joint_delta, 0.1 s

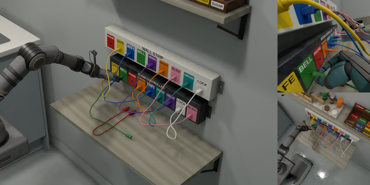R joints 12 49 24 82 75 -52 4, 697 -60 140, 83 1 -56, 1 -100 0, 3, tips 13 28 104, 13 49 105, 5 37 56. Torso joints 574. Base. Camera -403 -1266 1139, 60 58 -55, 71 -70 3

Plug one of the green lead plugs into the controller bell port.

R500502500497499500500497t503510497i502491497m500500499 B500500500
